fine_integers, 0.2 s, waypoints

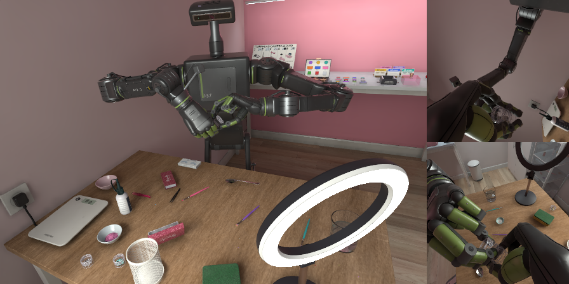R 444 15 277, -55 30 -78, 77 54 -34, 1, tips 18 31 123, 17 48 123, 6 46 61, -10 43 56, -22 42 51. L 440 30 315, 34 -79 -51, 38 62 -69, 22, tips 15 -27 124, 23 -65 125, 7 -64 125, -10 -43 56, -22 -42 51. Base. Camera 1202 111 621, -89 -12 -45, -10 99 -8
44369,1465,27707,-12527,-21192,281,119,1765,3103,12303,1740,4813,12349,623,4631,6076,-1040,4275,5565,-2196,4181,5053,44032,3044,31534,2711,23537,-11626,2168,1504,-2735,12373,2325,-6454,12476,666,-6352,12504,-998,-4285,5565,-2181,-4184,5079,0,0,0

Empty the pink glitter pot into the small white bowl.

44347,1492,27701,-12526,-21193,286,0,1851,5665,11338,2070,2928,11401,636,4523,6240,-1072,4309,5620,-2214,4174,5039,44204,2688,31708,3131,24466,-11137,622,1724,-4978,11652,2142,-5233,12080,589,-5264,12074,-1026,-4269,5573,-2117,-4134,5119,6,4,2
